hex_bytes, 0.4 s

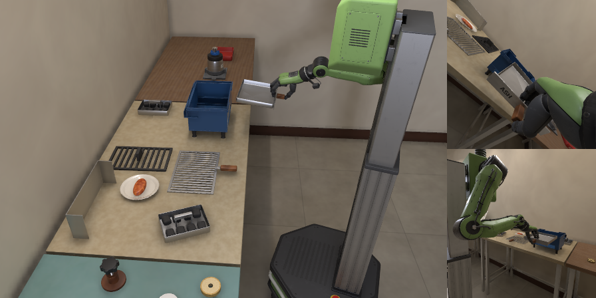R 247 790 1544, -23 93 29, -95 -28 11, 38, tips 16 22 124, 24 75 126, 6 75 125, -10 43 55. Base. Camera 945, 0 57 82, 100 1 0

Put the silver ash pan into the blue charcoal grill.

9D37FAAD08F181B7CAC167F27FE802800800800800800800800800800800800800
